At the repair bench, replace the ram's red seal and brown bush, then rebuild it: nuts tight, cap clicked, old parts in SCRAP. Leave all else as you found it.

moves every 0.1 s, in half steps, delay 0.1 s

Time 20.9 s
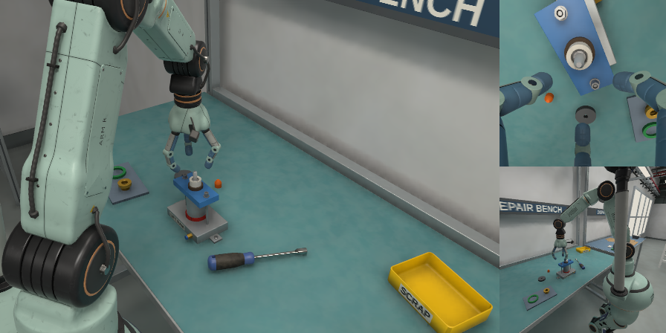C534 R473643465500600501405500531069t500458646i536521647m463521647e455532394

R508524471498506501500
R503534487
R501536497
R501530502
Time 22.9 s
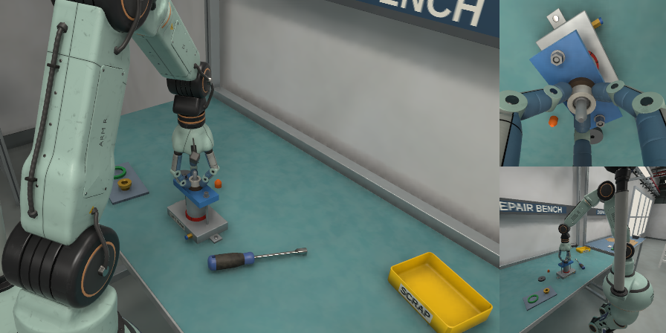C534 R475651458500600500407500536023t500479646i516509646m483509646e457533394

Rt500508497i489493495m510495496
Rt500506498i491494496m507496497
R500490500
R500470500
R500450500t500507497i492494496
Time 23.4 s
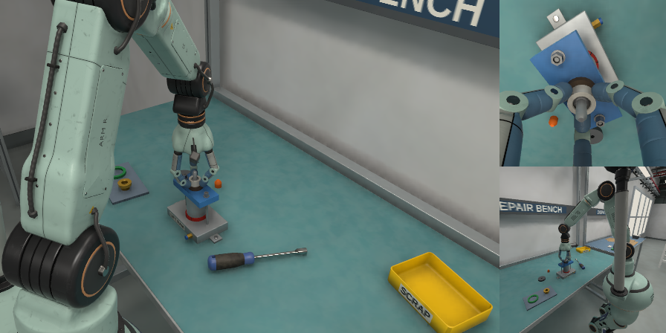C534 R475651458500600500407500536023t500480646i516509646m483509646e457532394

R500438500
R507444492
R516460479
R530484461
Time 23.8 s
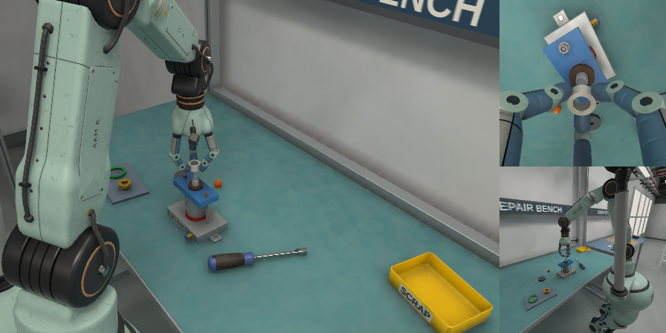C534 R475639457500600501407500536023t500480646i516509646m483509646e454530387

R541510444
R550530430
R554542424t500508497i491494495m508496496
R557548421t500509496i490493494m509495495
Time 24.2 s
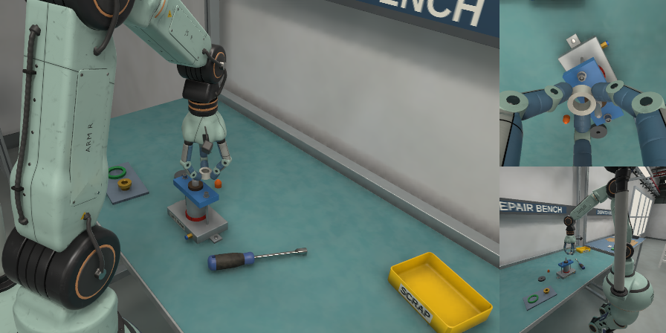C534 R484640446500600501407500536023t500480646i516509646m483509646e454528381

R557550421t500510496i488492494m510494495
R557550421i488491493m511494495
R557550421
R556548423
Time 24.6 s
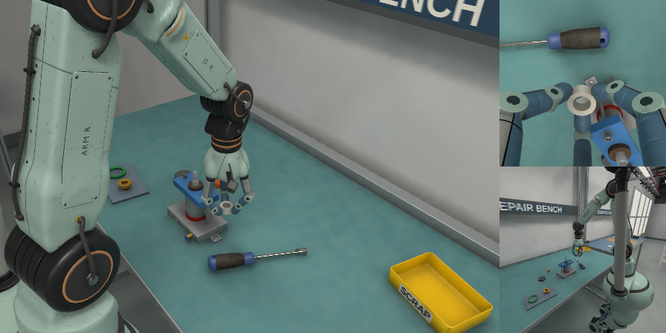C534 R496651429500600501407499536022t500480646i516509646m484509645e457528379

R555548426t500510495m510494495
R548550434
R540554445
R528558462
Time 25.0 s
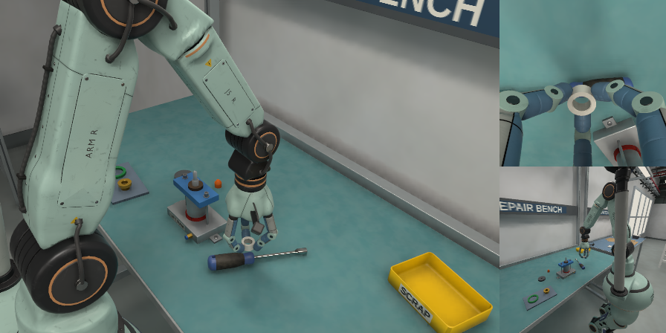C534 R508661413500600501407500536022t500480646i516508646m484509645e465530381

R515560481
R505556493
R501548497
R500540500t500509497i489493495m507494497
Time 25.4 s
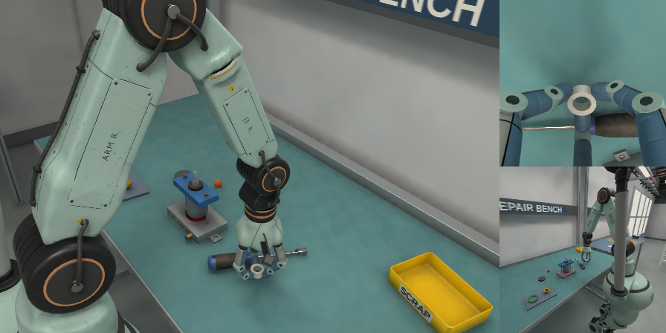C534 R512672408500600500407500536022t500480646i516508646m484509645e475535386

R500532500t500507497i491494495m506495497
R500520500i491494496
Ri492494496m506496497
Ri490495496m509496496
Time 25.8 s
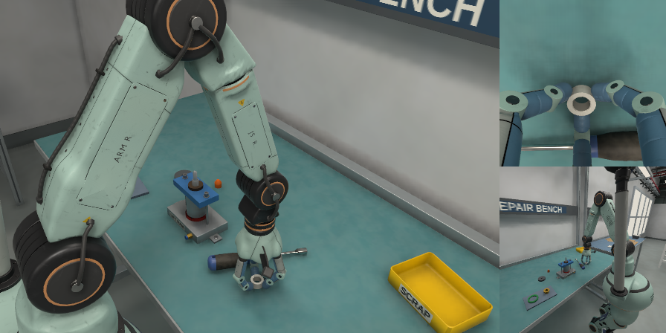C534 R512680408501600500407501536023t500480646i516509646m483509646e480539389

Rt500508497i489494495m510495495
Rt500510496i488493494m512494494
Rt500505498i494497497m506497497
Rt500499500i500499500m499500500
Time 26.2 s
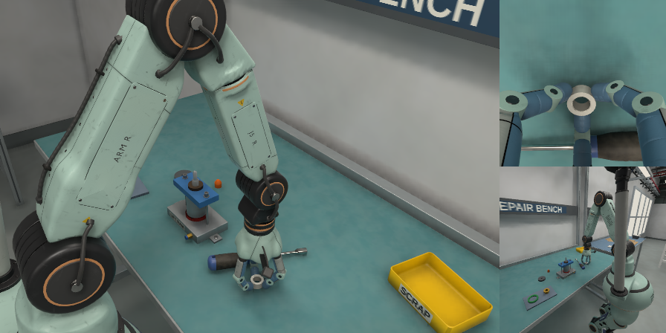C534 R512680408501600500407501536022t500480646i516509646m484509646e480539389

Rt500498500i502501500m498501500
R498504501501500502500t500496500i504502500m496502500
Rt500492500i508505500m493504500
Rt500491501i509506501m492506501
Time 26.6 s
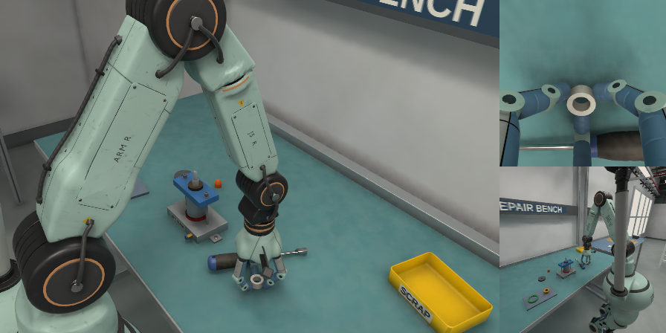C534 R512680408500600500407500536027t500477645i518510645m481510645e480539389

Rt500490502i509506502m492506502
Rt500492502i508505502m493505502
Rt500493502m494504502
Rt500499500i499500500m501500500
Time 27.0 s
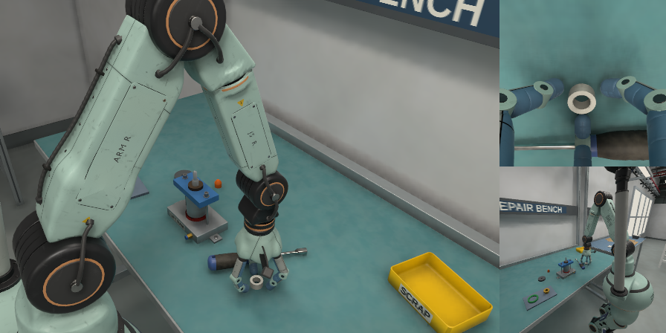C534 R512680408500600500407500536044t500469646i525515646m475514646e480539389

R500492500t500506499i492495498m507496498
R500472500t500511497i486492495m513493495
R500454500t500511497i487492495m513493495
R500448500t500497501i506503502m494503502
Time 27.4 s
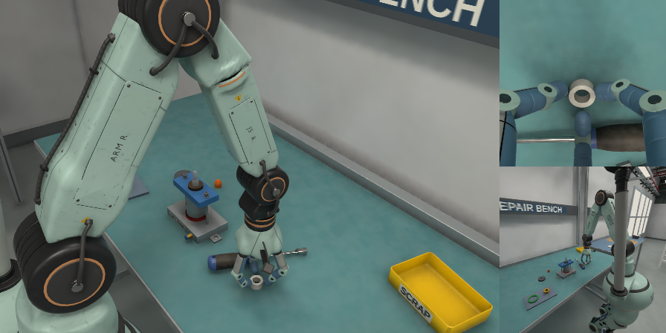C534 R512678408500600500407500536031t500474645i519511644m481511644e478537387

R500460500
R500480500i510506504
Rt500497501
hold
